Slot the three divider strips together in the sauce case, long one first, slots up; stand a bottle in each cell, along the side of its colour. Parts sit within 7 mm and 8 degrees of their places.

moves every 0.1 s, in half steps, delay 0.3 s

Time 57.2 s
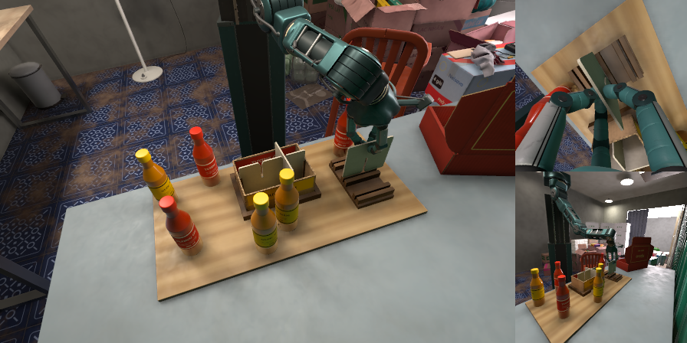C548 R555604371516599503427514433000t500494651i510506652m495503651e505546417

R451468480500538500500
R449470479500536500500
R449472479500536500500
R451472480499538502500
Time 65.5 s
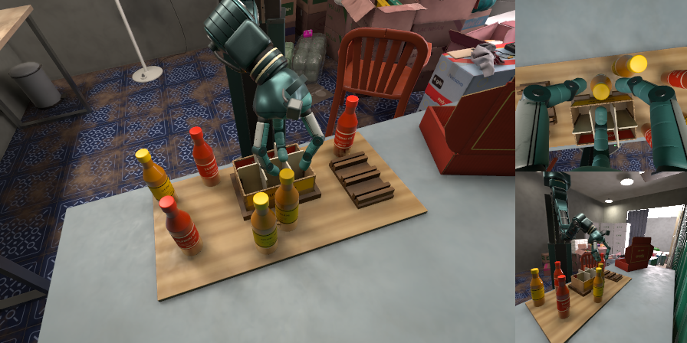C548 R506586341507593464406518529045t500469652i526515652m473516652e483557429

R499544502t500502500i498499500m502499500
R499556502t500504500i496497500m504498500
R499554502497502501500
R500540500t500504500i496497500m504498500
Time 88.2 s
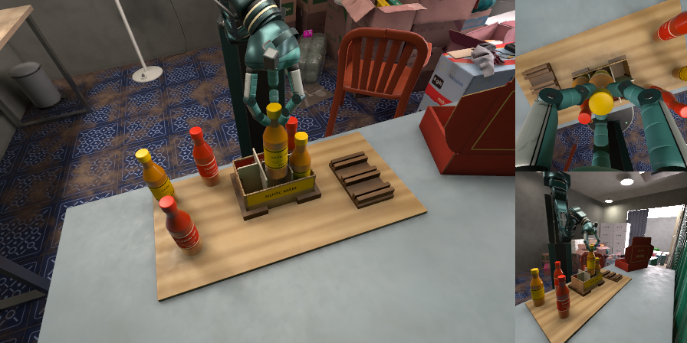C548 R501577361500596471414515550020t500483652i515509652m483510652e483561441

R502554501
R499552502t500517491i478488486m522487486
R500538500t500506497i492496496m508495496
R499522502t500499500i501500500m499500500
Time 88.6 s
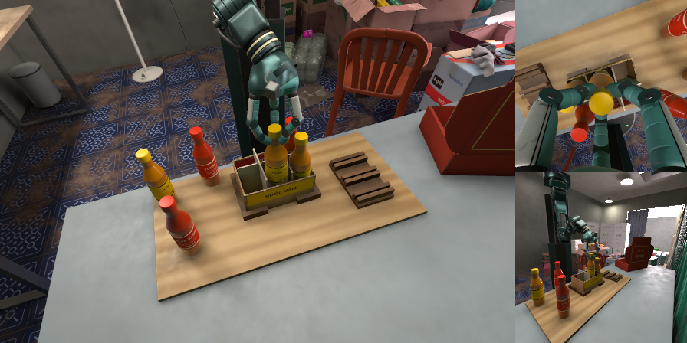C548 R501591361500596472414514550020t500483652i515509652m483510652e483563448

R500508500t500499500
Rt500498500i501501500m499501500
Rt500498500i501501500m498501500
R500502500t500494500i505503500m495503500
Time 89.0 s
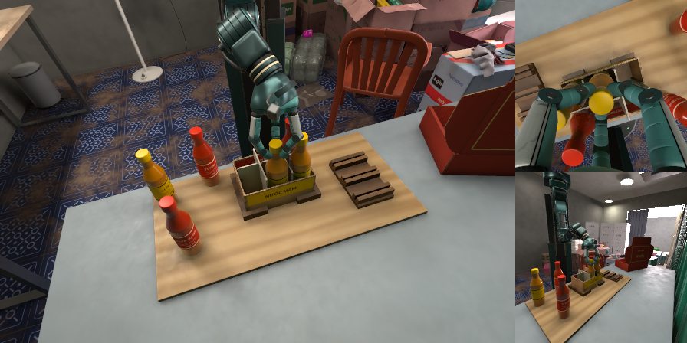C548 R501598361500596471414515549023t500482652i516510652m481511652e483563450

Rt500492500i507504500m492504500
Rm492505500
Rm497502500
R500486500m501499500
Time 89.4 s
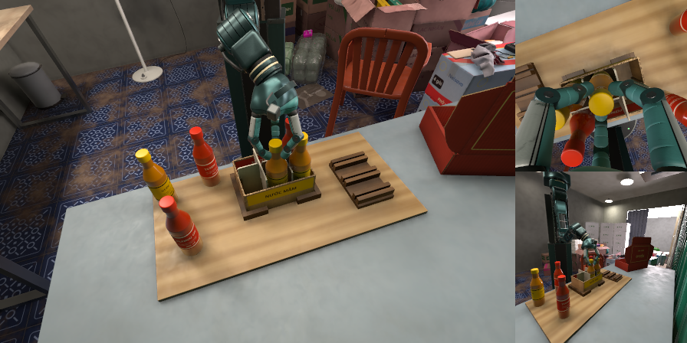C548 R501598361500596471414515549028t500479652i518510652m479512652e483563450

R500464500t500498500i502501500m501499500
R497446501t500497500i502501500
R493434500500502500500i502501500
R477424499
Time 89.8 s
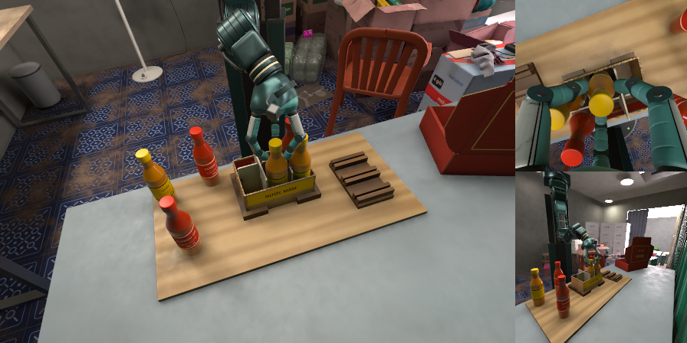C548 R501596361500596471414515549041t500472652i524514652m474515652e483563449

R455416500499504502500
R441412500499506502500
R433414500500506500500
R428416497500506500500
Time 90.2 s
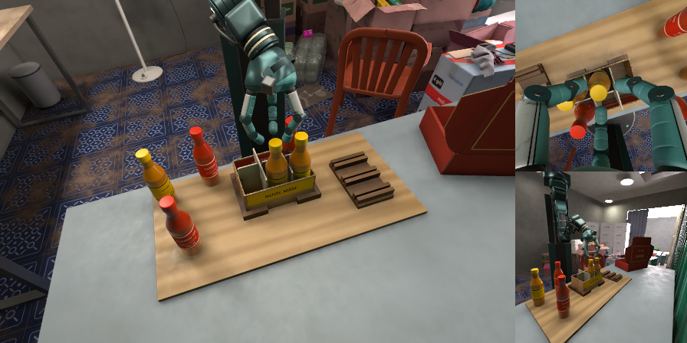C548 R498581361499596471415515550044t500469652i526515652m474515652e482562443

R427418496500506500500
R424422492500506500500
R424424485499506502500
R423430467499504502500
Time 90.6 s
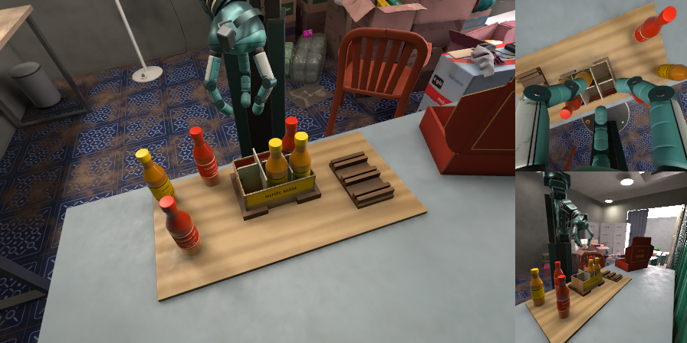C548 R483563361498595470417515554044t500469652i526515652m474515652e476557431

R426440452500504500500
R432458432500506500500
R440476416499506502500
R452500412497506501500
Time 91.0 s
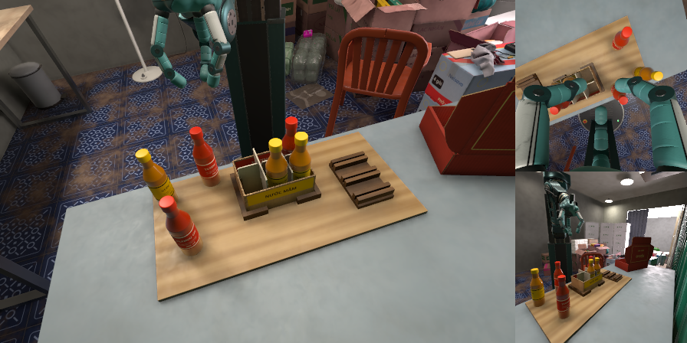C548 R469549357497595469419516556044t500469652i526515652m474515652e468551421

R461526416497506501500
R472556429497506501500
R478582445496504502500
R485600464496504502500
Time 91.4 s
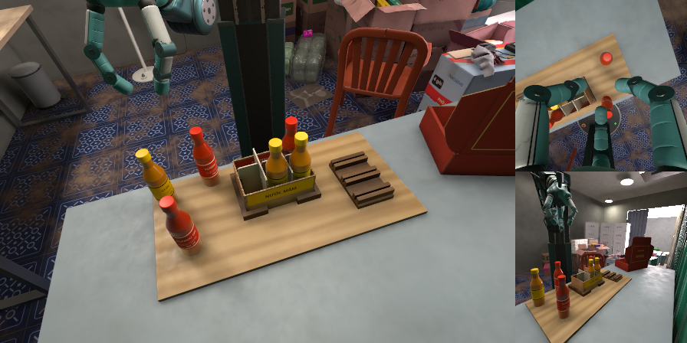C548 R454544338496595469422516560044t500469652i526515652m474515652e460539409

R492610478497506501500
R498612489497506501500
R501610498496506502500
R502594501
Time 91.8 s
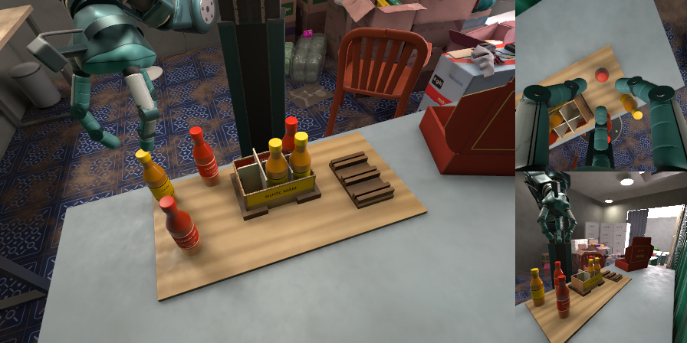C548 R450558328494595468423516562044t500469652i526515652m474515652e460541410

R502570501497502501500
R502540501498502499500
hold
hold
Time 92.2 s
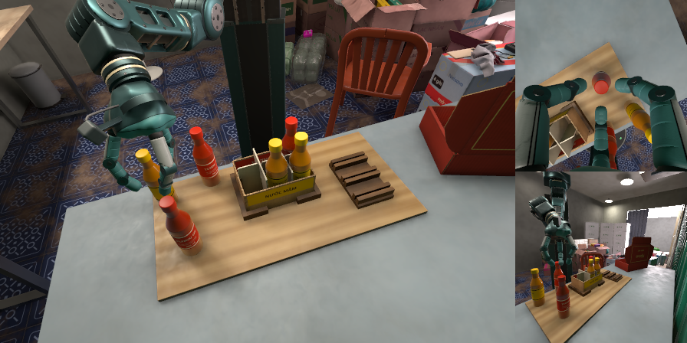C548 R450582327493594467426517565044t500469652i526515652m474515652e464548417

R500500500
hold
R500512500
R499532502501500503500
R499550502t500504500i496498500m504498500
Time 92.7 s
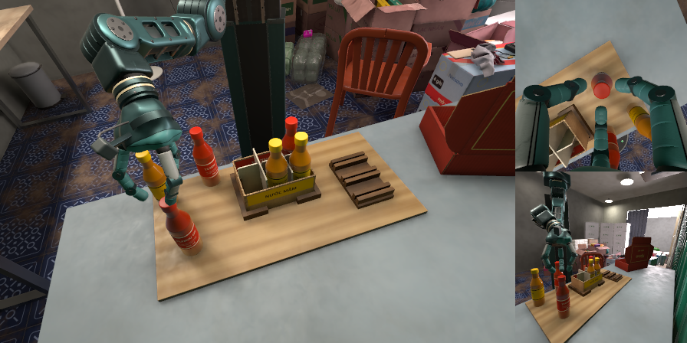C548 R450586327493594467426518565044t500469652i526515652m474515652e464548418

R500556500
R500546500t500504500
R500530500t500504500i496498500m504498500
R500514500t500504500i496498500
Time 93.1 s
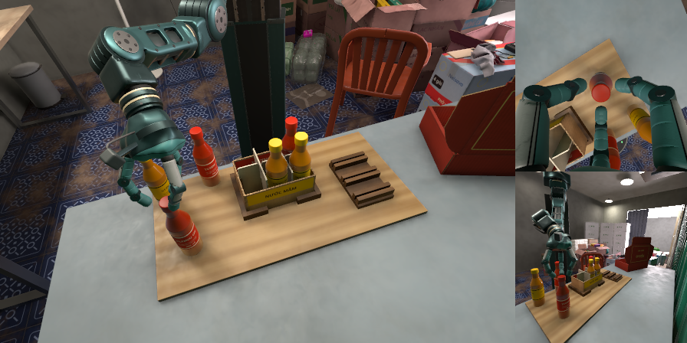C548 R449592327492594467426516565043t500470652i526515652m475515652e464549419

Rt500504500i496498500m504498500
Rt500504500i496498500m504498500
R500500500t500504500i496498500m504498500
Rt500504500i496498500m504498500
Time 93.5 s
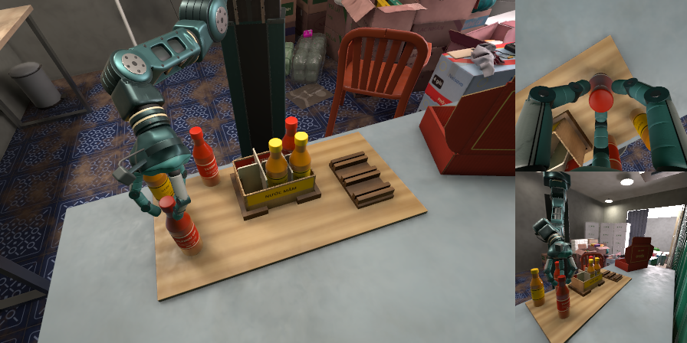C548 R449599327492594467426516565032t500476652i521512652m479512652e465549419

Rt500504500i496498500m499500500
Rt500505498i493496497m507496497
Rt500514493i482490489m519489489
Rt500516491i479488486m523487486
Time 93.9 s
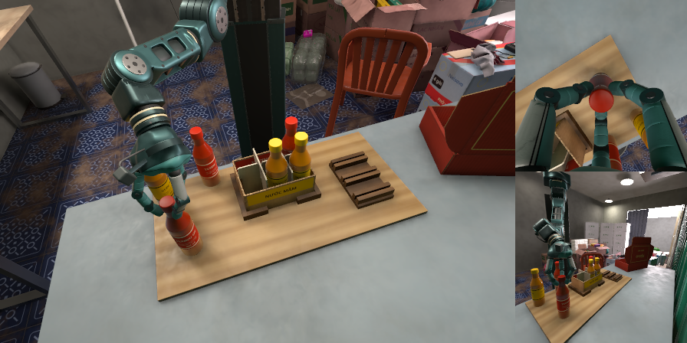C548 R449599327492594467426517565024t500480653i517510653m482511653e465549419

Rm521488487
Ri480489488m520488488
hold
R500496500
R500488500
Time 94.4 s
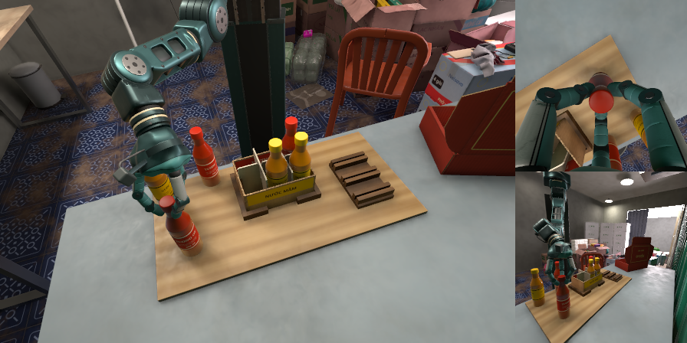C548 R449599327492594467426516565020t500482651i516509652m484509651e465549419

R502476501
R504456505500498500500t500517492i478487486m523487486
R509442513500496500500t500519490i475486483m526485483
R518432531500492500500t500521488i472485480m528484480
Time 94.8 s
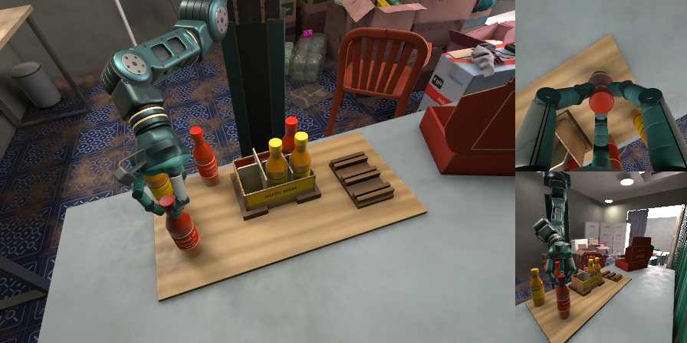C548 R449598327492594467426516566020t500482651i516509652m484509652e465549419

R530432550503490499500
R539434565504488500500
R545436574504486500500
R547438578504486500500
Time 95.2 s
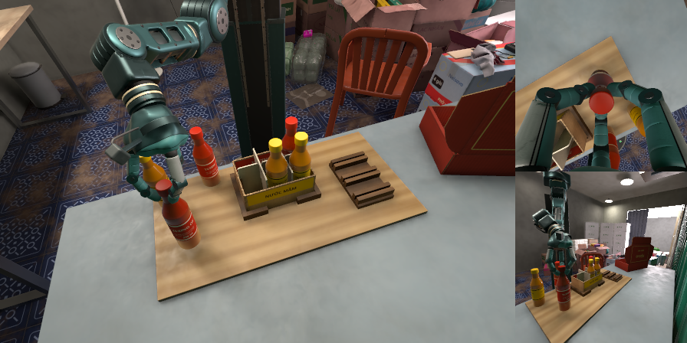C548 R451588330493594467424516563020t500482651i515509651m484509651e465550421

R552440579504486500500
R560448577504486500500
R568460575506488499500
R579476570506488499500
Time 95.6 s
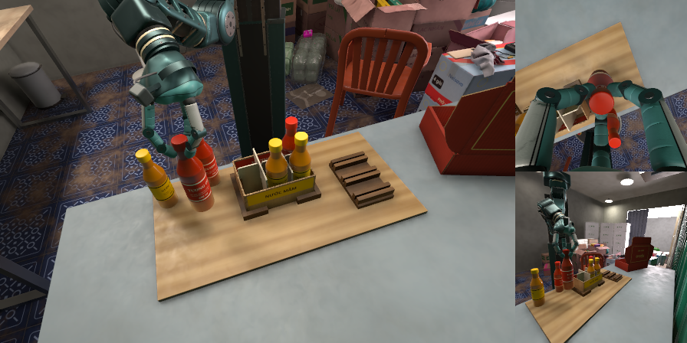C548 R460575345495595469418514556019t500483651i515509651m484509651e468555427

R588488564504486500500
R586494558504486500500
R578496553504488500500
R563498543503490499500
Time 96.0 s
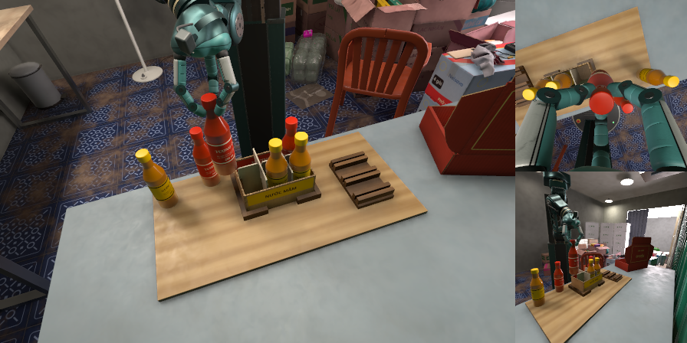C548 R477566363498596471413512547019t500483651i515509651m484509651e475559435

R549500531503492499500
R530506519
R517508511501498498500
R507504507t500520489i472485480m528484480
